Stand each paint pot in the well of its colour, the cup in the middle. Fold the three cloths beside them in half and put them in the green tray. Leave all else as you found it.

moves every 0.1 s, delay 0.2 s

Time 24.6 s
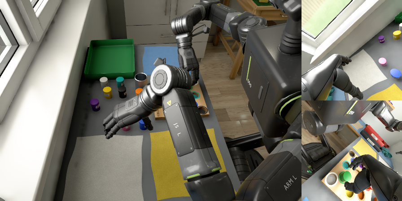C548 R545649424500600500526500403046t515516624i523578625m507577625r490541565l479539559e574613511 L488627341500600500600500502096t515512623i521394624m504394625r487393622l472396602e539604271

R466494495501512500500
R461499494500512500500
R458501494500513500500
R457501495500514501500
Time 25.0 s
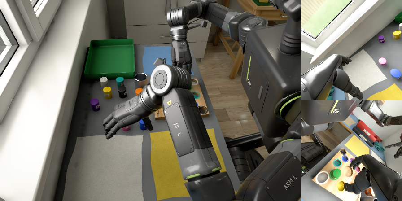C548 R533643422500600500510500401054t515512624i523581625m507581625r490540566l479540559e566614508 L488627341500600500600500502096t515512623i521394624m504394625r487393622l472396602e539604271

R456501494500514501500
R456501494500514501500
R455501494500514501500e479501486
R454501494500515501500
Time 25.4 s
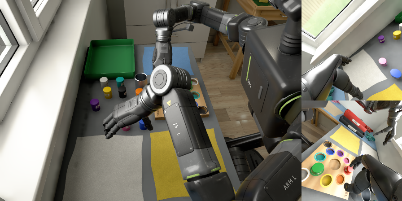C548 R514644420501600500490500400054t515512624i523581625m507581625r490540566l479540559e557616502 L488627341500600500600500502096t515512623i521394624m504394625r487393622l472396602e539604271

R455501494500515501500
R456502494500514501500
R457502495500514501500
R458501495501514501500
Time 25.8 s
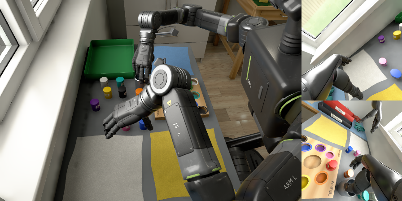C548 R495645418501600500470500405054t515512624i523581625m507581625r490540566l479540559e549617496 L488627341500600500600500502096t515512623i521394624m504394625r487393622l472396602e539604271

R459501495501513501500
R462502495500512501500e482497482
R464504496500512501500
R467505497500511501500
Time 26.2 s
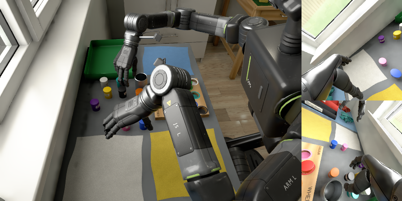C548 R477646416501600500452501412054t515512624i523581625m507581625r490540566l479540559e540617488 L488627341500600500600500502096t515512623i521394624m504394625r487393622l472396602e539604271

R471507497500509501500
R475509498500508501500
R478509499500506501500
R481509499
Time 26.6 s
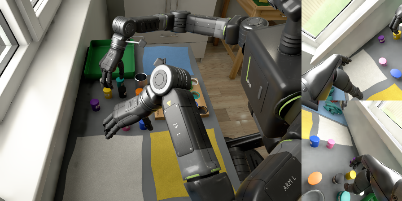C548 R463649414501600500440500420054t515512624i523581625m507581625r490540566l479540559e535617481 L488627341500600500600500502096t515512623i521394624m504394625r487393622l472396602e539604271

R487506499
hold
R500499500
hold
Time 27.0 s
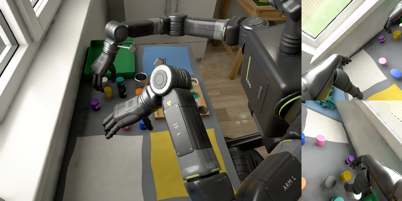C548 R456653414501600500437500423054t515512624i523581625m507581625r490540566l479540559e533618477 L488627341500600500600500502096t515512623i521394624m504394625r487393622l472396602e539604271

hold
R501507500
R501515500
R501520500
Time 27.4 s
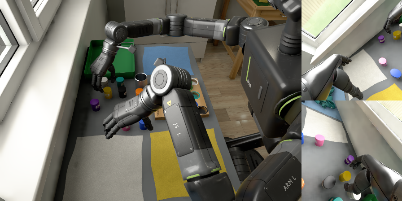C548 R456653414500600500437500423054t515512624i523581625m507581625r490540566l479540559e533618477 L488627341500600500600500502096t515512623i521394624m504394625r487393622l472396602e539604271

R500517499
R501511500
hold
hold
